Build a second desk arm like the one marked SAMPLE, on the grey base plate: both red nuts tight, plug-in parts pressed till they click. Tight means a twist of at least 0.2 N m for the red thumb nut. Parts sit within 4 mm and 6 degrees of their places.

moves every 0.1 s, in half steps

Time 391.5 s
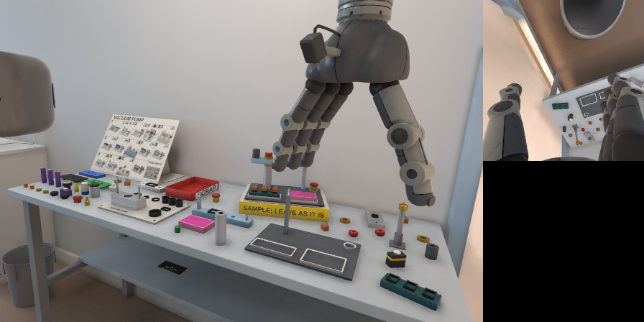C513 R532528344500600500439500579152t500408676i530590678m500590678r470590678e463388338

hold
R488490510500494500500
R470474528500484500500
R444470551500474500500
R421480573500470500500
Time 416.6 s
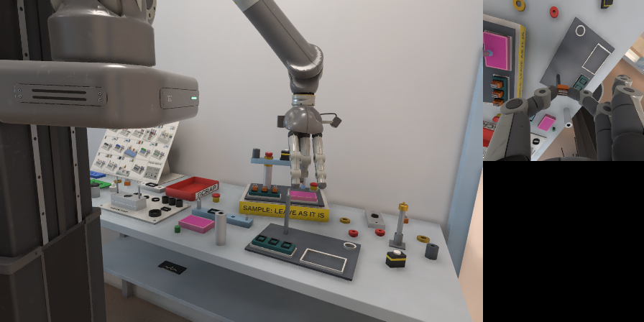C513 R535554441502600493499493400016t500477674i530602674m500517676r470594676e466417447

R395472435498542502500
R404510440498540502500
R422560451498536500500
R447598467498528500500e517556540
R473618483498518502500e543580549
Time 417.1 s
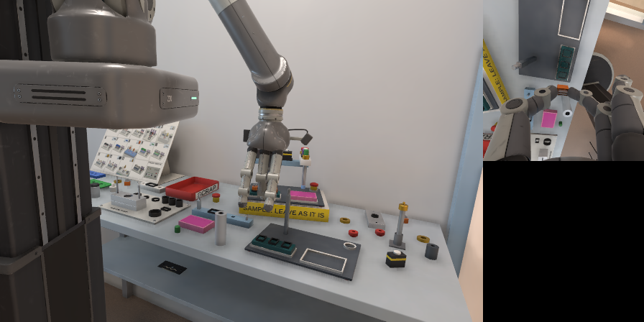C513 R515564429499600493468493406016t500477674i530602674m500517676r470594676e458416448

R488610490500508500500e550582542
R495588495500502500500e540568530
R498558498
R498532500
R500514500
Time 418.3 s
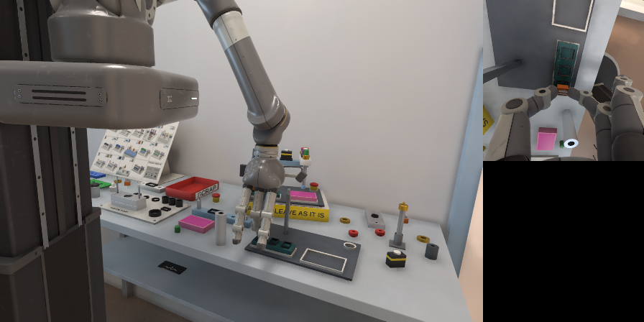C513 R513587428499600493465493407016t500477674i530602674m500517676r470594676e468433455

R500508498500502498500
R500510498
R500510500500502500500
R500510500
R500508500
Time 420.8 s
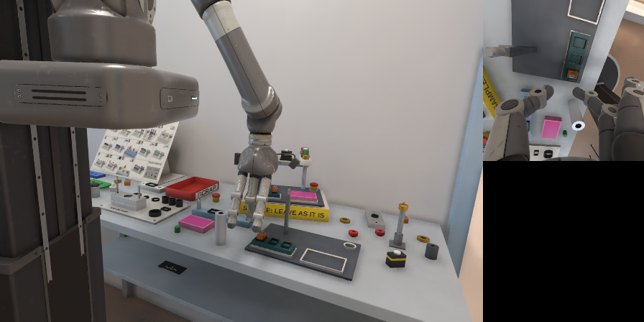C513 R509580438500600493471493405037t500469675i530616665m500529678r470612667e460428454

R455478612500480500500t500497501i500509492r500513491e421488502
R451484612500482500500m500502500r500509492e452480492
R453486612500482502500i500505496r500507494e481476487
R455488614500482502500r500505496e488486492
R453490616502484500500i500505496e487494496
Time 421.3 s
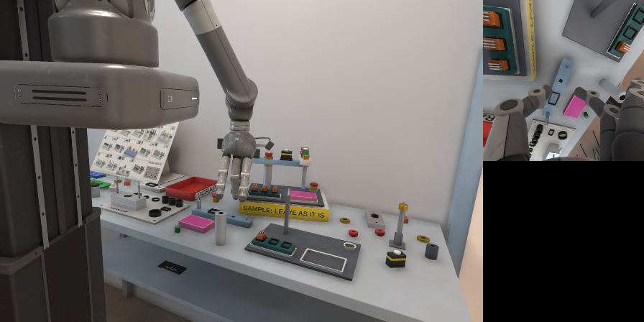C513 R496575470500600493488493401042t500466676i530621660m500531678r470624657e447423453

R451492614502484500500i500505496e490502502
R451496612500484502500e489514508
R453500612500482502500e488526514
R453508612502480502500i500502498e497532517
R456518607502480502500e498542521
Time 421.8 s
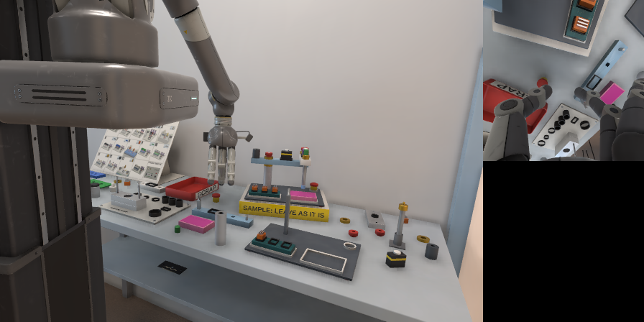C513 R482576501501600493506493400042t500466676i530623659m500531678r470625657e444429456

R467530579502484500500e498550523
R478540549502488500500e499546518
R492534522504494501500i500503497e502530512
R499520506e505514505
R502508500
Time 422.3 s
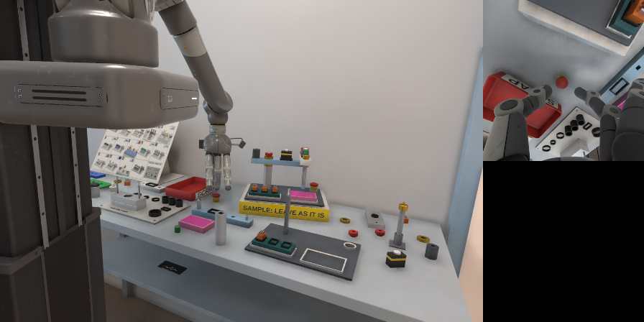C513 R478583511501600494513494401042t500466676i530623659m500531678r470625657e443440460

hold
R500500498
hold
hold
hold
R498518498
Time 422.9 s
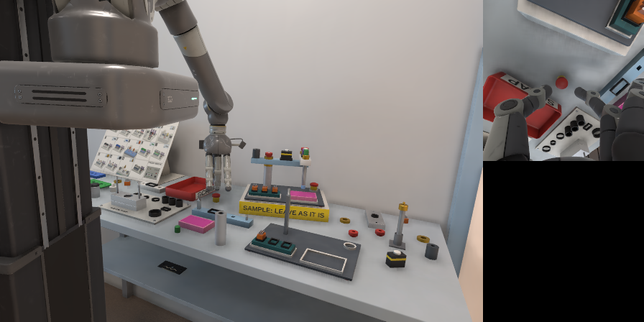C513 R478584511501600494513494401042t500466676i530622659m500531678r470625657e443439460

R498536498
R500540498
R500534500t500503500i500502498m500497500
R500526498t500504499m500495499r500499501
R500518498t500503500m500497500r500499500
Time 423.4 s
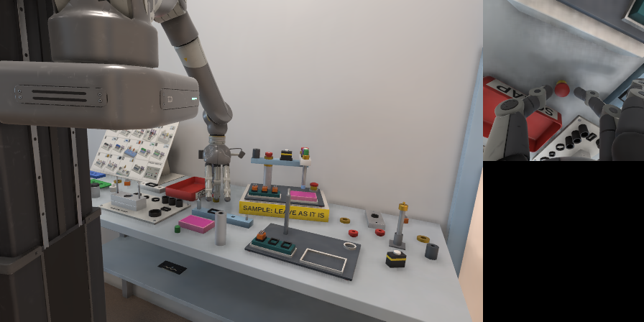C513 R477593511501600494513494401039t500467676i530622660m500530678r470625657e444447463

R500508500t500505499i500502498m500494499r500498501
Rt500499500i500503497m500501500r500501499
Rt500503500m500498500
Rt500504501m500497501
Rm500497501
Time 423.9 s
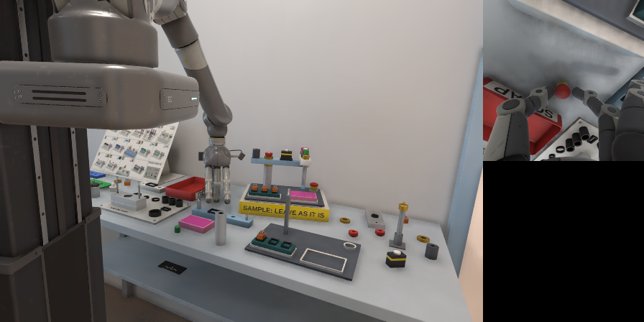C513 R478594511501600494513494401031t500472676i530621661m500526678r470625656e445447463

Rt500505500m500496500
Rt500502500m500495500
Rt500504498m500494498r500499501
Rt500512496i500501499m500482494r500494505
Rt500520492i500497503m500472487r500493506
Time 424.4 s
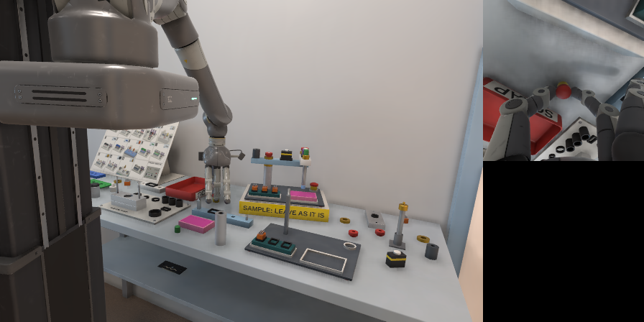C513 R478594511501600494513494401024t500475676i530620661m500522678r470622659e445447463

Rt500521492i500493505m500469486r500493506
R500492500t500521492i500492506m500469486r500492506
R500480500i500492505r500492506
R500458500i500492505r500492506
R500444498i500492505r500492505
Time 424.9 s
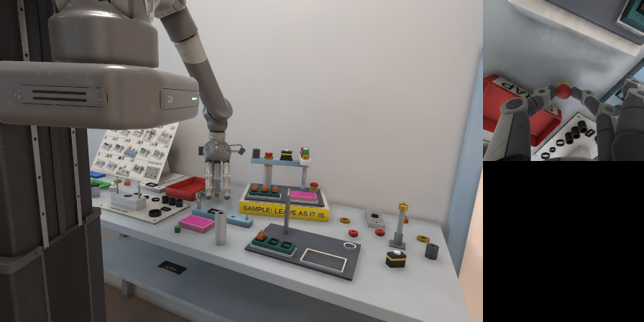C513 R478589511501600494513494401023t500476675i530609669m500522677r470612667e444443462

R500460500i500492505r500492505
R500486498i500492504r500492505
Rr500492505
R500500500498498500500
R500500500i500495502
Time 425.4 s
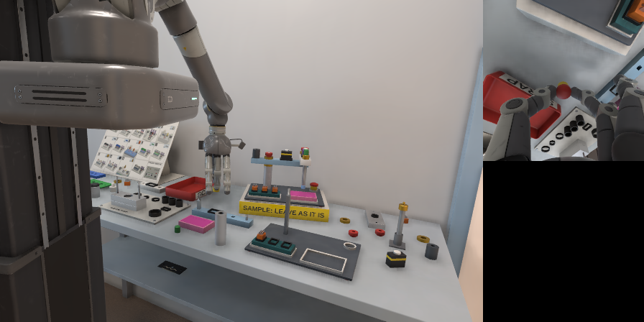C513 R477584511501600494514494401023t500476675i530599674m500522677r470600675e443440460

hold
R500496500
R502468498
R503434495
R510404488e512422465
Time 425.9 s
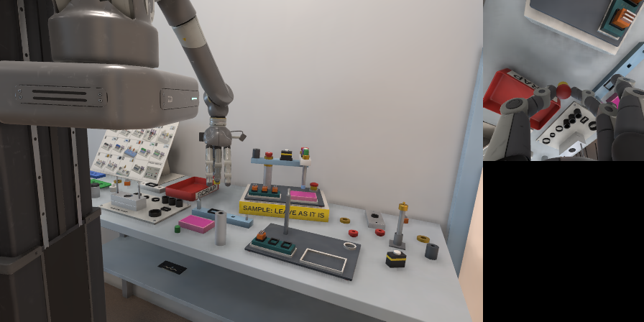C513 R478574510501600494514494401023t500476675i530595676m500522677r470599675e442434458

R522388478e521410456
R548396459
R565418442
R581448427498502500500
R591474419
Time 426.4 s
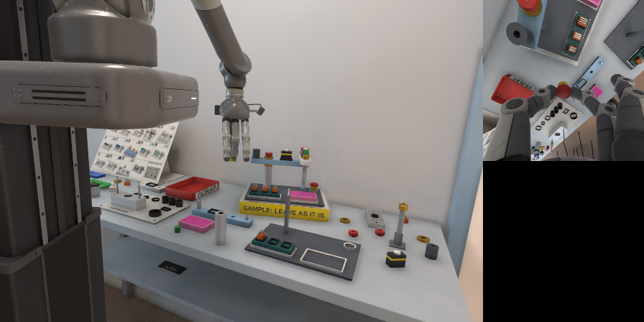C513 R492552498501600495513494401023t500476675i530595676m500522677r470599675e450413446

R595494416
R595504416
R595512416
R595518416
R593524417
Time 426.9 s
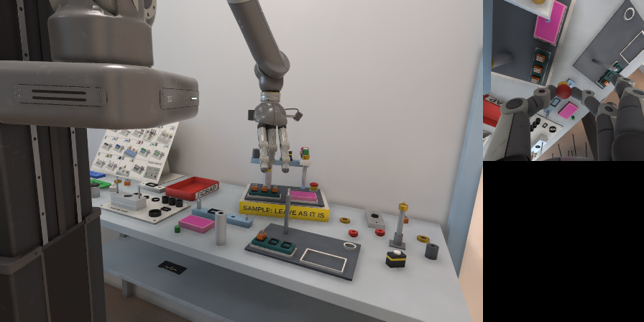C513 R522555472500600494513494401023t500476675i530595676m500522677r470599675e468409440

R591526417
R591528419
R591530419
R591534419
R591536419
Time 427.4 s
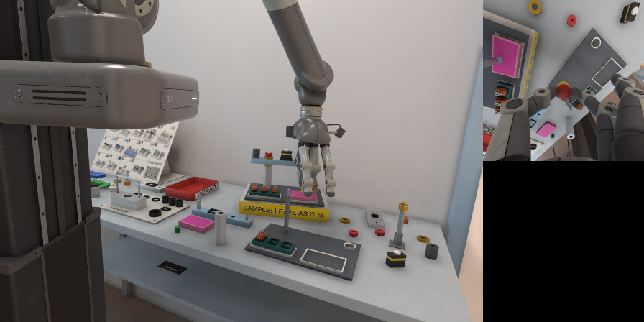C513 R545563452500600494513494401023t500476675i530595676m500522677r470599675e490414434

R589540419
R588546422
R583558427502500498500
R572568437
R546570459
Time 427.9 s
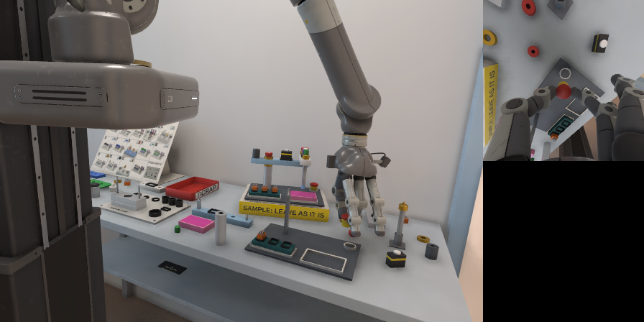C513 R570580429500600494513494401023t500476675i530595676m500522677r470599675e512428426

R519564482
R505542495
R500522500
R500508502
R498502500
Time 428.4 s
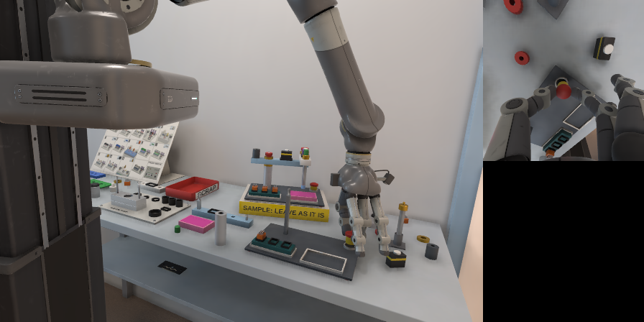C513 R571589428501600494513494401023t500476675i530595676m500522677r470599675e517436425

R498500500
hold
hold
R500502502
R503506504
R503508504
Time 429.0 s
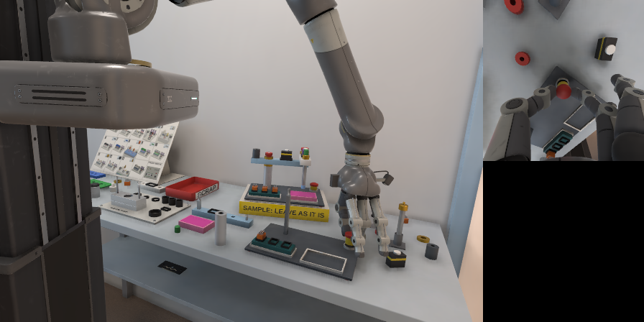C513 R571589429501600494513494401023t500476675i530595676m500522677r470599675e517437425

R500510502
R498510500
R500510500
R500510500
R500512500
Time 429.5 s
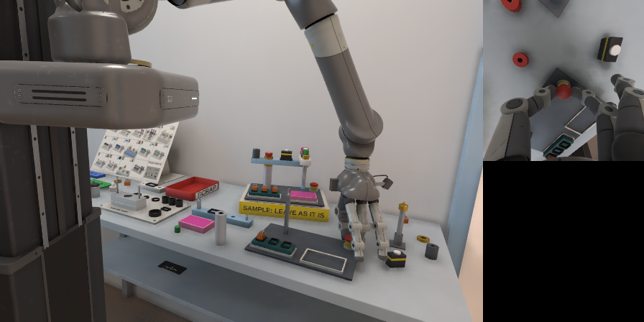C513 R571592429501600494513494401022t500476675i530595676m500522677r470599675e518439426

R500508500
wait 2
Rt500514495m500478491
Rt500504499m500493498
R498504500t500499500m500501500
R500502500t500497500m500502500
R500494500t500496500m500502500
R500480498t500499500m500499500
R500456500t500498500m500501500
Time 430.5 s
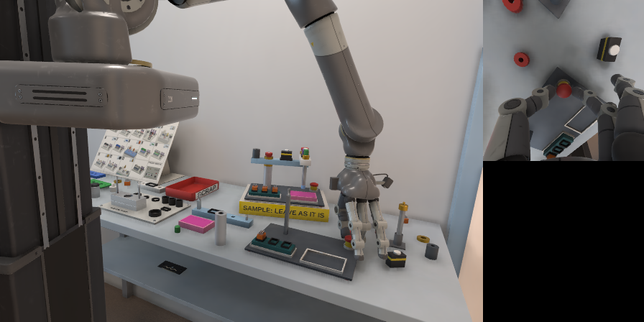C513 R571590429501600494513494401029t500473675i530595676m500526678r470599675e518438426

R500434502i500509496r500507496
R507410507502498498500t500498500i500517491m500502500r500514491
R519396513503496493500i500517490r500515491
R540402530504492487500i500516489r500514490
R559422548503488483500t500499500i500515489r500513490
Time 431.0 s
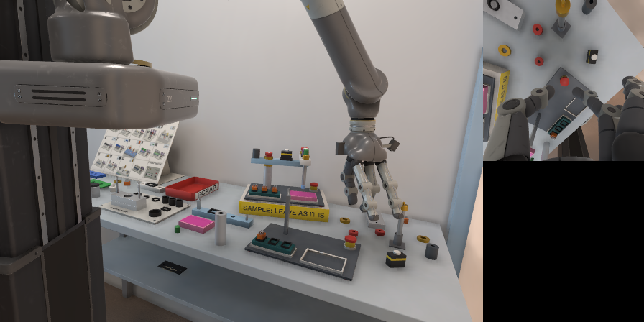C513 R576566433508600497516496401032t500471676i530612666m500527678r470614666e509421423

R578456561505488481500r500510492
R589486570507488481500i500507495
R592506571505488481500r500503497
R592518571504488479500i500501499
R590526571506488479500
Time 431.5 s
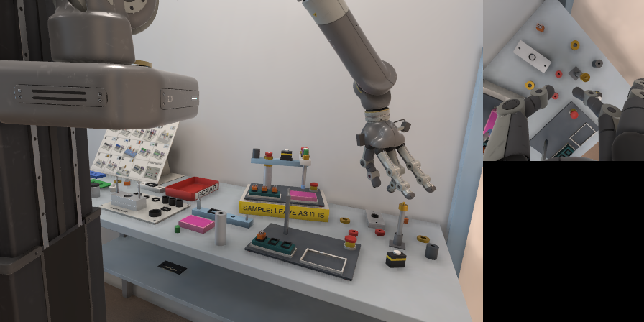C513 R601562452525597503527496404033t500471676i530623659m500527678r470622659e511430428

R589532570506488479500r500504496
R589538568506488477500
R587544568506488477500
R584552564506488475500
R577562557506488475500
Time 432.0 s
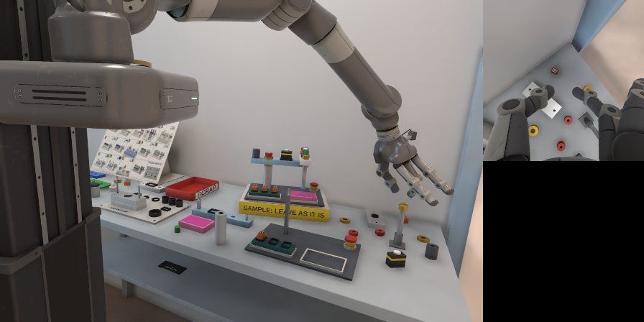C513 R625572471543590510537493407033t500471676i530623659m500527678r470622659e519457432

R554564541505492481500r500504496
R530560523503494485500
R514542508
R504524501
R502510500
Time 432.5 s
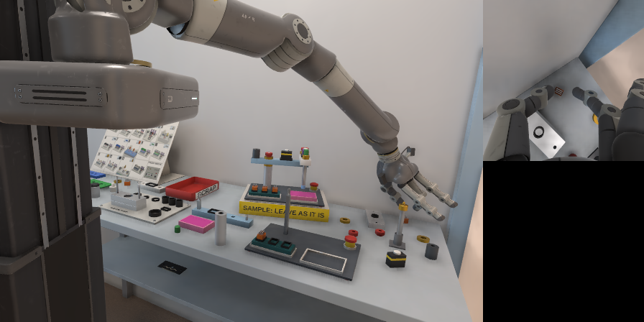C513 R634585478551585514541491409033t500471676i530623659m500527678r470622659e521477431

hold
hold
hold
hold
R499500504498508502500t500499500m500501500
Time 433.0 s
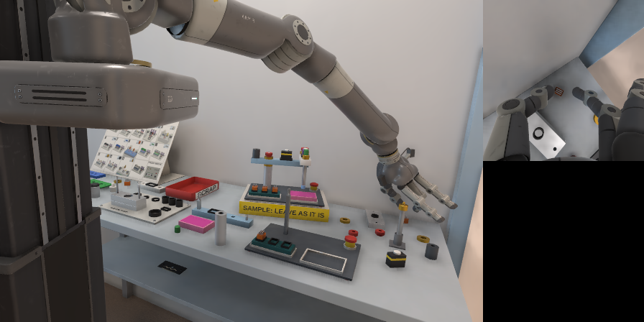C513 R634586478551585514540491409033t500471676i530623659m500527678r470622659e521477431

R497500509499516504500
R497500507498512502500
R498500502498506500500
R500500500
hold
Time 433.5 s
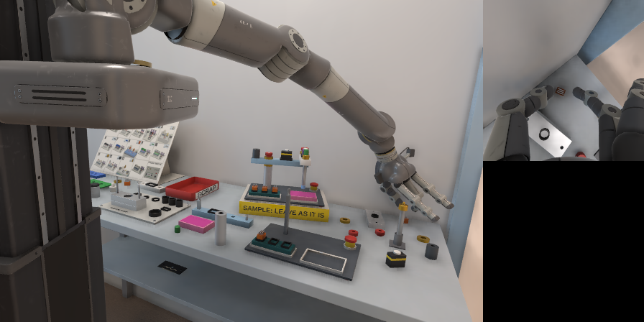C513 R633586479551586509533490406035t500470676i530623659m500528678r470622659e519482432

hold
hold
hold
R500518500500500502500
R500536500500502502500
R502544500
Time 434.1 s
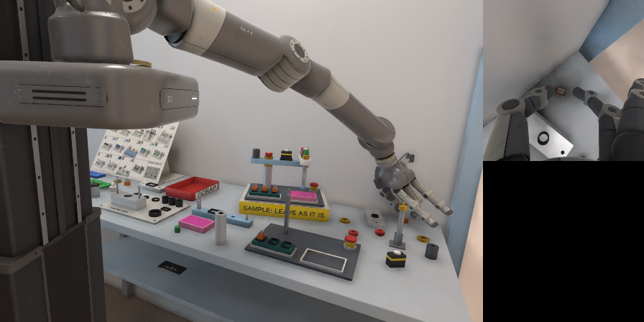C513 R633591479550586508532490406035t500470676i530623659m500528678r470622659e520488430

R502538502r500503497
R500528500t500503499i500501499m500495499r500502498
R500518500t500502500i500502498m500498500r500503497
R500510500t500503500i500501499m500495499r500502498
R499510496t500506499i500498502m500491497r500499501
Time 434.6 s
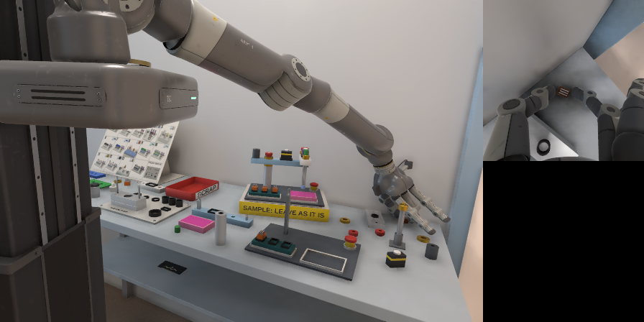C513 R633596480550586509532491406029t500473675i530622659m500525677r470621660e521499425

Rt500511497i500495504m500483494r500496503
Rt500517494i500493506m500475490r500494504
Rt500518493i500492506m500477490r500493505
Rt500518494i500494504m500477490r500492506
R501500494i500495503r500492505
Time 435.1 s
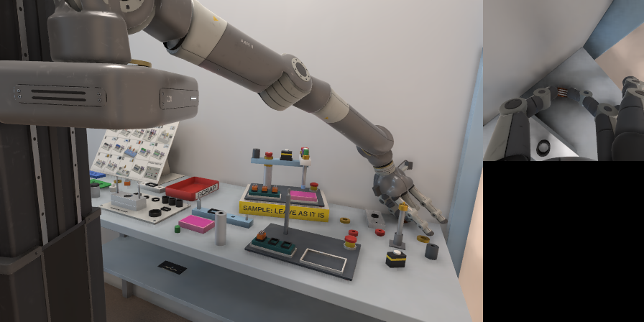C513 R633596479550586509533491406015t500478674i530611668m500516675r470611668e521498425

R499490496i500494504r500492505
R500470498i500493504r500493504
R500446500t500509497i500493504m500483493r500492505
R498446500t500506499i500495503m500488496r500492504
R498472498t500505499i500495503m500489497
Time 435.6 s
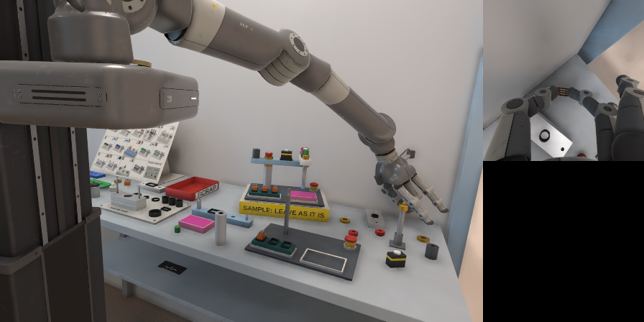C513 R633586479550586509532491406015t500478674i530602673m500517676r470599675e520484431

Rt500504499m500492497
R500500500t500507498i500498501m500490497r500497501
Rr500497501
R498498488500494500500
R497500470500482502500
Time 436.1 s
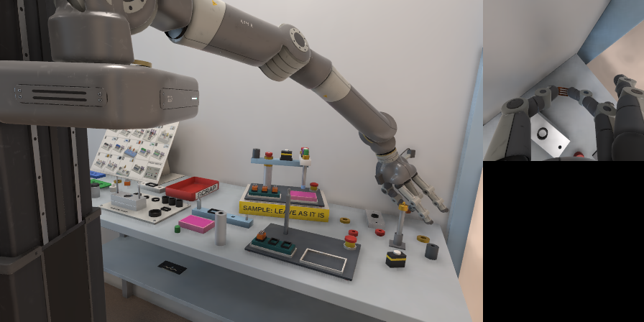C513 R633586478550586510534490407015t500479675i530599675m500517676r470595676e520482432

R494512456500472502500t500508498i500499500m500487495
R491528449500468500500t500510497m500484493
R491534459500474500500t500512496i500499500m500481492
R495530483t500514495i500498501m500478490
R497520496500496502500t500516494i500497501m500475489
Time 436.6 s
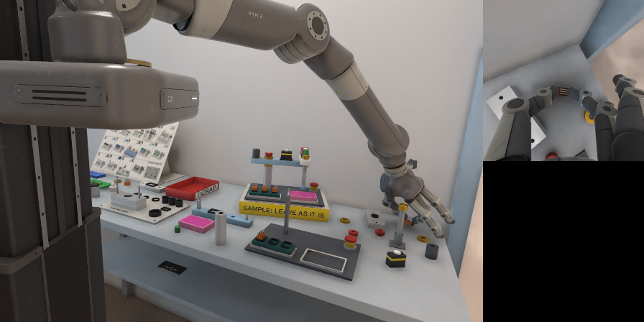C513 R631593468547586520554490416014t500479675i530598675m500517676r470594676e527473423

R500510500t500514495i500497501m500477490
R500504498t500509497i500496501m500485494r500498501
Rt500506498m500489496r500499501
Ri500499500r500499500
hold
Ri500501500r500501499
R500502500
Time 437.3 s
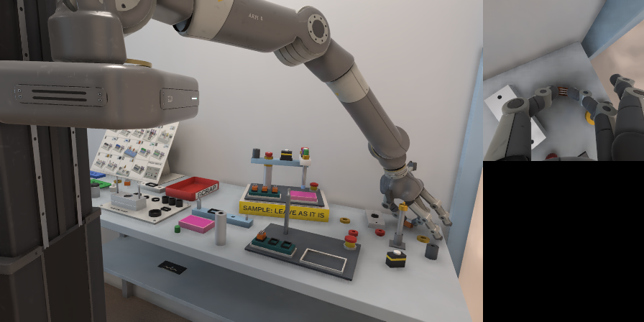C513 R631594468546586520555491417015t500479675i530593676m500517677r470593677e528475422

R500506500
R500510500
R502510500
R502512498t500510497i500501500m500485494
R500502500t500512496m500482493
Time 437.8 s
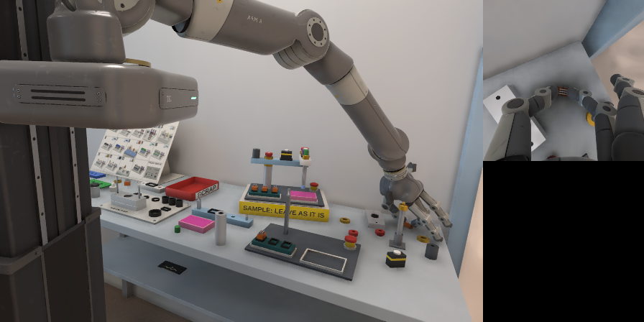C513 R631596468546586521555490417014t500478675i530594676m500516676r470594676e528476422

R500500500t500514495m500481492
hold
Rt500514495i500499500m500480492
hold
hold
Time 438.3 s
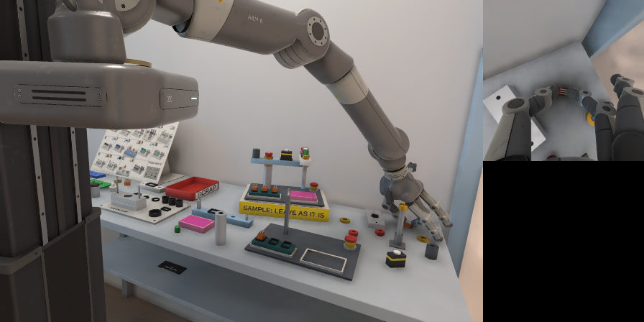C513 R631595468546586520555491417014t500479675i530594677m500516676r470594676e528476422

R500500498t500513495m500482492
Rt500506498m500491497
Rt500499500m500501500
R500498500t500498500m500502500
Rt500497500m500503500
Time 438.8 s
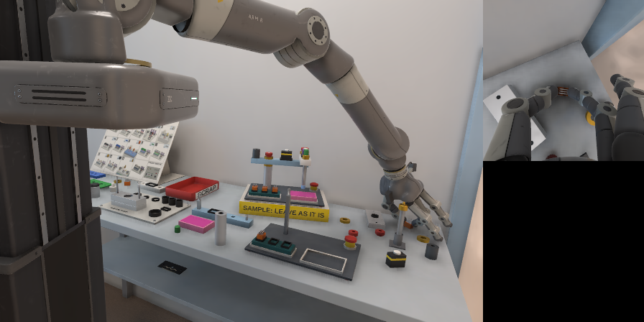C513 R631595468546586520555491417017t500477675i530594676m500518677r470594676e528475422

R502496500t500496500m500503500
R502488500t500491500i500511494m500510501r500512494
R500480500i500517491r500517491
R498470500i500517491m500508501r500521488
R498460500i500516490r500518488
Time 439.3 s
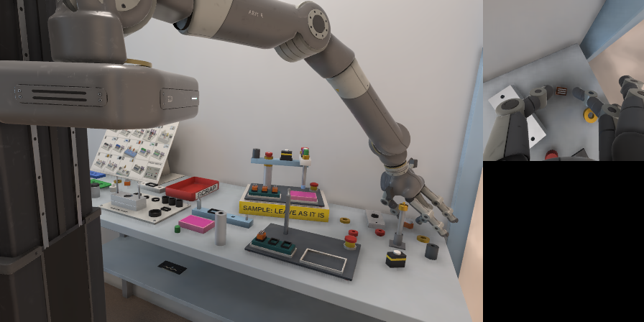C513 R631592468546586520555491417034t500469676i530606670m500527677r470606670e528471422

R500458500i500514489r500513491
R500468500500500500500i500511491r500509493
R500482500i500507494
Rm500501500r500502498
hold
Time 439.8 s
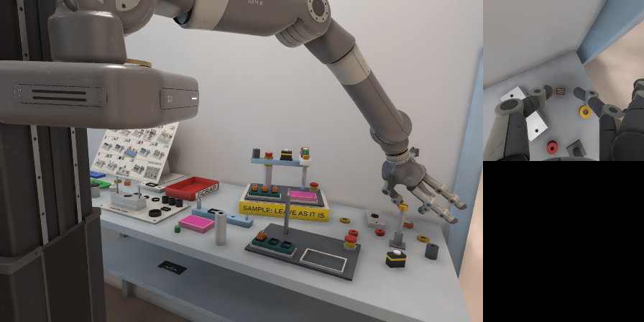C513 R631584468546586521555491417038t500468675i530624658m500529678r470624657e527464423

Ri500501499
Rr500503497
hold
hold
R502506500494512509500
R504512501489524518500
